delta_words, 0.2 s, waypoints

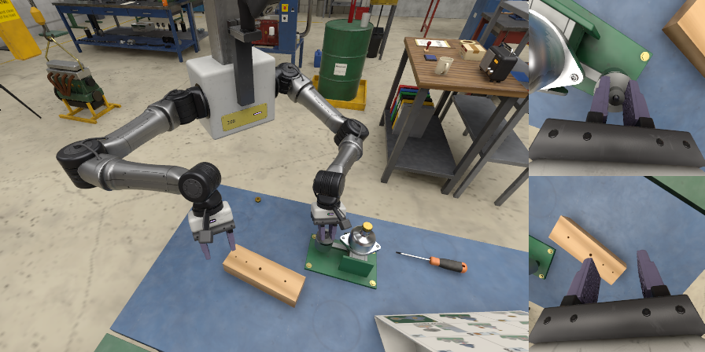R -122 535 315, 15 91 -39, -93 0 -36, 51. L 182 675 439, 2 92 -39, -100 0 -4, 21. Base. Camera 787, -2 69 73, 100 2 0

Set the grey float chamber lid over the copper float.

R right 0 L down 7 cw 1 close 7 B500500500
